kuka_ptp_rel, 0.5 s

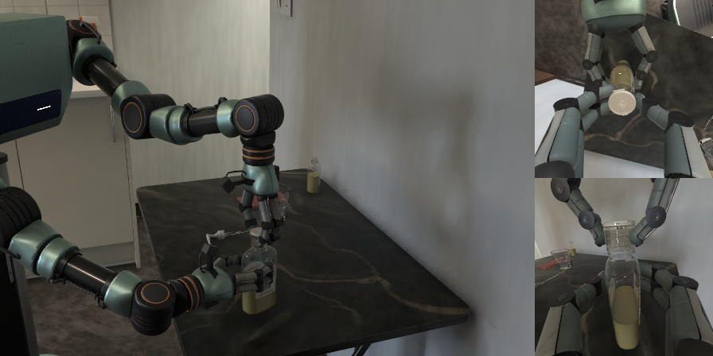R joints 37 -7 38 91 -63 -18, 668 51 875, 37 93 -2, 93 -37 1, 36, tips 0 -28 145, 12 26 146, -12 26 146. L joints 62 -17 44 -6 -104 -17, 666 59 934, 3 -4 -100, -86 51 -4, 25, tips 0 21 145, 12 -21 146, -12 -21 146. Torso joints 682. Camera 1106 -795 1427, -41 83 -36, 90 45 1

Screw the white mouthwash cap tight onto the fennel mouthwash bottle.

R: GRIP(21.5)
L: PTP_REL {A1 0.54, A2 0.30, A3 -1.07, A4 0.55, A5 0.43, A6 -48.77}
L: GRIP(9.9)
